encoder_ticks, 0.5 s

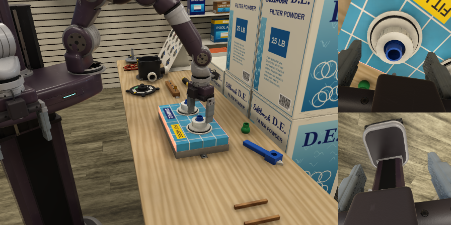R joints -13 9 10 132 0 29 13, 326 -125 1081, 0 0 -100, 0 -100 0, 94. L joints 44 25 53 70 0 32 -144, 352 467 941, 0 0 -100, -98 18 0, 94. Torso joints 807. Base. Camera 926 -247 1399, -65 62 -44, 70 71 -3
1898,2156,2161,3547,2046,2377,2200,94,2544,2327,2649,2848,2048,2417,411,94,807,0,0,2048

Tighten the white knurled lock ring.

1897,2157,2161,3546,2047,2377,2200,94,2563,2251,2572,2863,2048,2559,393,94,807,0,0,2048
